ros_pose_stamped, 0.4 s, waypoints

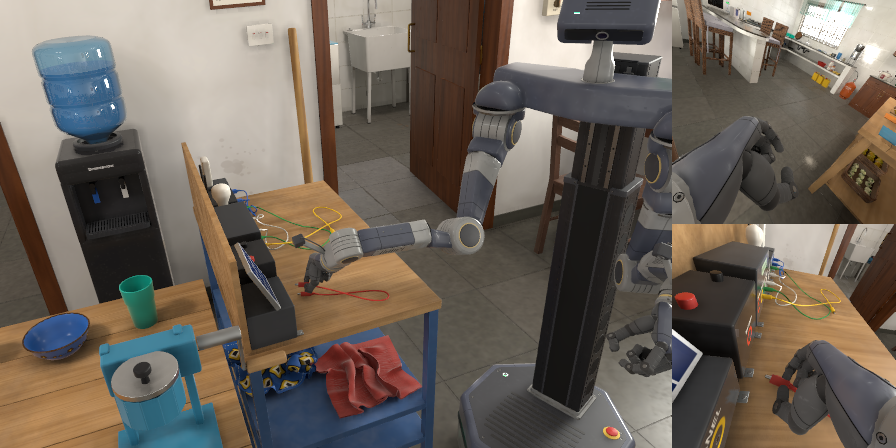R 575 -433 40, 34 -27 -90, -63 -78 0, 0, tips 18 35 105, 19 56 107, 7 43 70, -10 40 62, -21 39 56. L 450 270 151, 58 -59 -57, -71 -70 0, 12, tips 17 -28 107, 18 -67 107, 6 -43 74, -10 -40 66, -22 -40 59. Base. Camera 1265 475 815, -59 -66 -46, -73 69 -6
right_pose: {position: {x: 0.5750, y: -0.4327, z: 0.0404}, orientation: {x: 0.919, y: -0.327, z: 0.210, w: 0.072}}
right_gripper: {position: 0.0000}
right_thumb: {thumb_x: 0.0178, thumb_y: 0.0350, thumb_z: 0.1052}
right_index: {index_x: 0.0187, index_y: 0.0563, index_z: 0.1067}
right_middle: {middle_x: 0.0066, middle_y: 0.0432, middle_z: 0.0704}
right_ring: {ring_x: -0.0096, ring_y: 0.0400, ring_z: 0.0624}
right_little: {little_x: -0.0207, little_y: 0.0389, little_z: 0.0563}
left_pose: {position: {x: 0.4500, y: 0.2702, z: 0.1512}, orientation: {x: 0.818, y: -0.340, z: 0.427, w: 0.180}}
left_gripper: {position: 0.0124}
left_thumb: {thumb_x: 0.0175, thumb_y: -0.0276, thumb_z: 0.1066}
left_index: {index_x: 0.0176, index_y: -0.0665, index_z: 0.1075}
left_middle: {middle_x: 0.0064, middle_y: -0.0433, middle_z: 0.0741}
left_ring: {ring_x: -0.0099, ring_y: -0.0402, ring_z: 0.0661}
left_little: {little_x: -0.0217, little_y: -0.0395, little_z: 0.0592}
base: {forward: 0.0000, left: 0.0000, turn_left: 0.000}

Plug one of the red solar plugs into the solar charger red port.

right_pose: {position: {x: 0.5313, y: -0.5219, z: 0.0785}, orientation: {x: 0.938, y: -0.271, z: 0.208, w: 0.062}}
right_thumb: {thumb_x: 0.0204, thumb_y: 0.0547, thumb_z: 0.0942}
right_index: {index_x: 0.0230, index_y: 0.0383, index_z: 0.0948}
right_middle: {middle_x: 0.0066, middle_y: 0.0432, middle_z: 0.0663}
right_ring: {ring_x: -0.0096, ring_y: 0.0400, ring_z: 0.0585}
right_little: {little_x: -0.0206, little_y: 0.0390, little_z: 0.0536}
left_pose: {position: {x: 0.4501, y: 0.2697, z: 0.1514}, orientation: {x: 0.818, y: -0.341, z: 0.427, w: 0.180}}
left_gripper: {position: 0.0128}
left_thumb: {thumb_x: 0.0174, thumb_y: -0.0277, thumb_z: 0.1066}
left_index: {index_x: 0.0172, index_y: -0.0670, index_z: 0.1070}
left_middle: {middle_x: 0.0064, middle_y: -0.0434, middle_z: 0.0742}
left_little: {little_x: -0.0213, little_y: -0.0396, little_z: 0.0585}
